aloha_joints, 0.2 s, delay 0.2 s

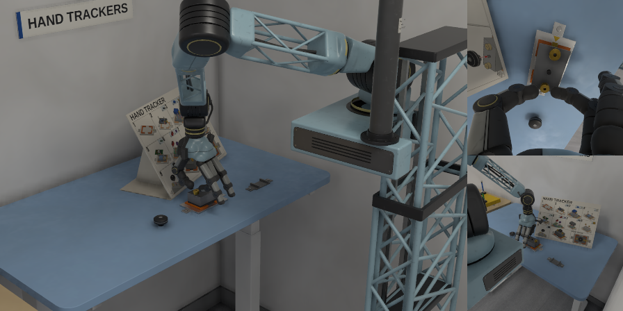R joints -66 70 -55 121 89 50 122, 552 182 910, 0 0 -100, -99 -16 0, 20, tips 0 -23 158, 30 106 171, 0 20 160, -30 106 171. Torso joints 694. Base. Camera -759 1564 1791, 60 -71 -38, -77 -64 0
[-1.148, 1.221, -0.958, 2.120, 1.554, 0.879, 2.128, 0.13, 0.000, -0.023, 0.158, 0.030, 0.106, 0.171, 0.000, 0.020, 0.160, -0.030, 0.106, 0.171, 0.694, 0.000, 0.000, 0.000]

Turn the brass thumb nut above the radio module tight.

[-1.145, 1.214, -0.955, 2.122, 1.547, 0.871, 1.465, 0.13, 0.000, -0.023, 0.158, 0.030, 0.124, 0.158, 0.000, 0.021, 0.160, -0.030, 0.124, 0.157, 0.693, 0.000, 0.000, 0.000]
